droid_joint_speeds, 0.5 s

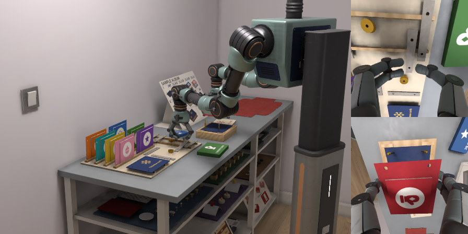R joints 42 -12 53 -9 -96 -17, 620 -123 120, 0 0 -100, 91 42 0, 115, tips 0 -68 146, 12 63 147, -12 64 147. L joints 25 -8 71 -8 -96 27, 549 171 56, 0 0 -100, -91 -41 0, 21, tips 0 20 130, 12 -18 130, -12 -18 130. Torso joints 816. Base. Camera -1097 1464 741, 77 -59 -26, -61 -79 0

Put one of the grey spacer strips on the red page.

[-0.03, -0.06, 0.00, -0.07, 0.02, 0.05, 0.21, 0.000, 0.000, 0.000, 0.000, 0.000, 0.000, 0.000, 0.000, 0.000, -0.06, 0.08, 0.05, 0.18, 0.07, -0.03, 0.84, 0.000, 0.000, 0.000, 0.000, 0.000, 0.000, 0.000, 0.000, 0.000, 0.000, 0.000, 0.000, 0.000]
